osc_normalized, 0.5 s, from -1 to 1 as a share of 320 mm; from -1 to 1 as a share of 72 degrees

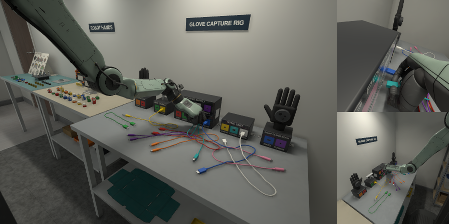R 711 -193 32, 35 -9 -93, -7 -100 7, 2, tips 20 41 129, 24 69 132, 8 54 75, -14 52 67. Base. Camera -70 -559 467, 74 53 -40, 59 -81 1

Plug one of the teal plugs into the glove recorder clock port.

[0.003, 0.003, 0.000, 0.024, -0.004, 0.010, 1.00, 0.000, 0.000, 0.000, 0.000, 0.000, 0.000, 0.000, 0.000, 0.000, 0.000, 0.000, 0.000, 0.000, 0.000, 0.000]
